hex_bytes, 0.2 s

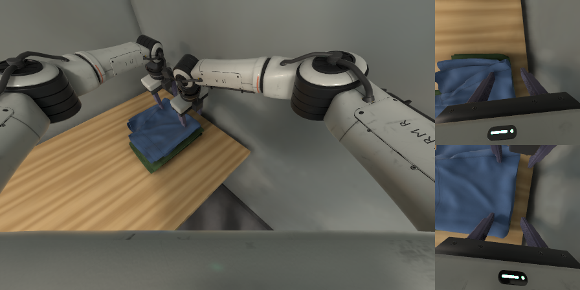R -111 443 452, -14 94 31, 68 -14 72, 76. L -232 445 565, -10 96 27, 68 -14 72, 75. Base. Head 0 55. Camera 1324, 0 82 57, 100 0 0

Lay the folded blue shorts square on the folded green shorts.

82B80276680080080062F8247FD7587EB8137FE622800800800800800
